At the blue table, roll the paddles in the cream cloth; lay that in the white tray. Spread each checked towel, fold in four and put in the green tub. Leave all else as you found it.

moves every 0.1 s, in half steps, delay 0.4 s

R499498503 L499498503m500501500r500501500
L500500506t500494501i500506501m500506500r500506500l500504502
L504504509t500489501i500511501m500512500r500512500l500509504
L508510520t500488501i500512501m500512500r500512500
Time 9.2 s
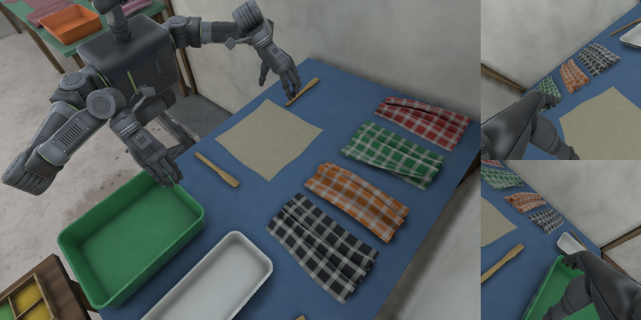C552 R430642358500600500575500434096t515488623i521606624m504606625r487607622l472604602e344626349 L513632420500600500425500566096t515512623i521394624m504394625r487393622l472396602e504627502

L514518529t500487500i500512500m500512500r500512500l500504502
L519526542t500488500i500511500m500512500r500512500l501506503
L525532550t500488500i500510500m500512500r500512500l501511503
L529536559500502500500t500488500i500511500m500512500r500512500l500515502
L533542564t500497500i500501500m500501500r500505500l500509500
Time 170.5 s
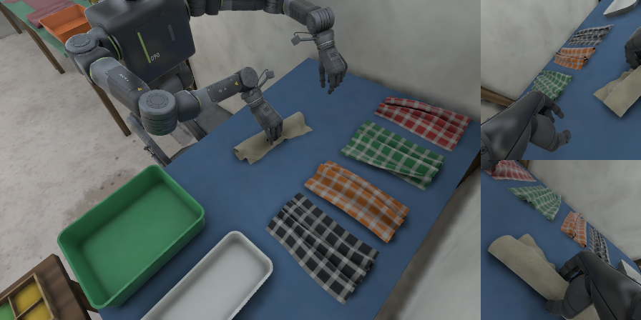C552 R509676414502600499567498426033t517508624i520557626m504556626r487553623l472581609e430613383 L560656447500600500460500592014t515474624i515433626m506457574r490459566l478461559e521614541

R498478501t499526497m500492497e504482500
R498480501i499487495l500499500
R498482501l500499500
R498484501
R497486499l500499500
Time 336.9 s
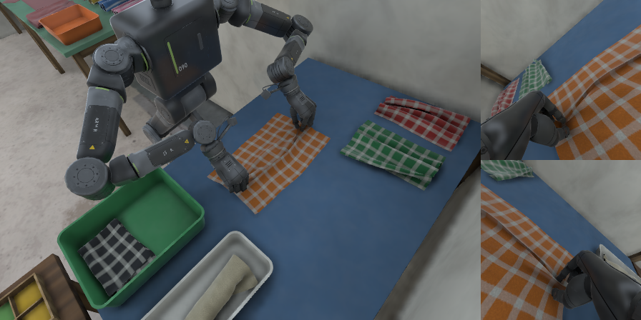C552 R479679363500600501572500431002t515532625i516555626m506543574r490540566l479539560e393625339 L535679422500600500428500569000t515466625i516447626m506456574r490460566l478461560e542637515

Rt500504498i500497499 Lm500500497r500500497l501500497
Rt501509497i501492497m500500497r500500497l500500498 Lt502488497i501510497m500500497r500500497
Ri501491497 Lm500500497r500500497l501500497
Rm500500497r500500497l501500497 Lm500500497r500500497
Rm500500497r500500497 Lm500500497r500500497l500500498
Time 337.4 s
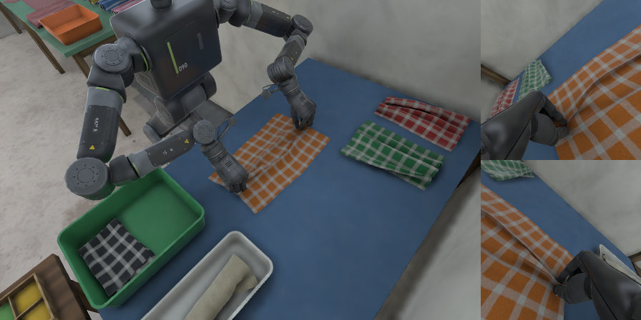C552 R479679364500600501572500431000t515536625i517551626m506544574r490540566l479539560e393625339 L535679422500600500428500569000t513465625i518452624m506456572r490460564l479461558e542637515

Rm500500497l501500497 Lm500500497r500499498l500499498
Rt501510497m500500497r499500497 Lm500500497r500499498
Rm500500497r499500497l500500498 Ll500499499
Rm500500497r500501498l500501498 Lr500499499l500499499
Rr500501498
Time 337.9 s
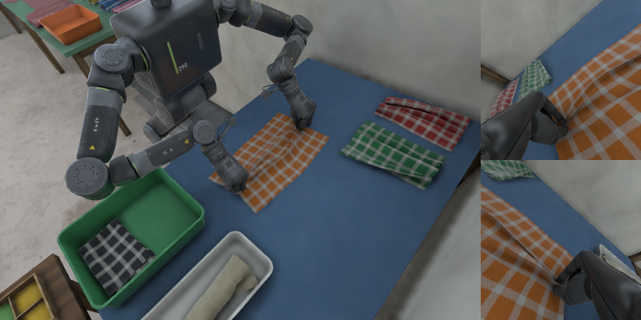C552 R479679363500600500572500431000t515536625i517550625m506544569r491540561l479539556e393625339 L535679422500600500428500569000t513464625i517450625m506456567r490460559l479461554e542637515

Rm500501498r500501499l500501499 Lr499499499
Rr500501499l500501499 Lr499499499
hold
Rr499501499
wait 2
Rr500501500
